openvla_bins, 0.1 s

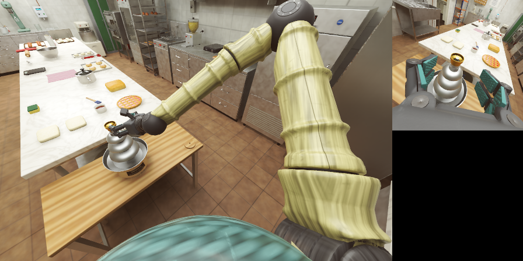R -331 -28 642, -80 -1 61, 49 -61 63, 92. Camera 863, 0 -72 -69

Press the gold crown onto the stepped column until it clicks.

129 128 128 128 128 128 209
